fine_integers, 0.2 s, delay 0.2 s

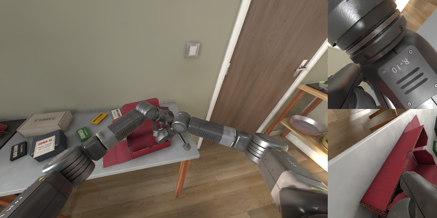R 501 -136 818, 44 -25 -86, -1 96 -29, 8, tips 16 28 124, 23 48 123, 6 56 122, -10 44 56, -22 42 50. L 566 -156 875, 38 -3 -92, -7 100 -6, 14, tips 12 -36 122, 24 -65 125, 7 -65 125, -10 -40 66, -21 -39 60. Base. Head -14 37. Camera 96 -22 1389, 75 -19 -63, -24 -97 1
50146,-13629,81791,-1045,26610,-3892,821,1614,2834,12352,2252,4755,12318,572,5556,12238,-986,4373,5607,-2178,4180,5041,56632,-15568,87535,-1117,27452,-586,1443,1213,-3555,12246,2375,-6491,12510,667,-6505,12487,-979,-3982,6591,-2133,-3854,6007,0,0,0,-2388,6437

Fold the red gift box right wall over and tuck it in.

50033,-14005,81042,-1045,26664,-4229,0,1560,4285,11955,2214,4767,12391,571,5564,12236,-989,4336,5653,-2144,4183,5053,56706,-15061,86495,-1168,27556,-482,3629,2183,-1326,12605,2422,-6445,12508,664,-6511,12484,-984,-4034,6598,-2106,-3904,5983,-7,7,6,-2388,6437
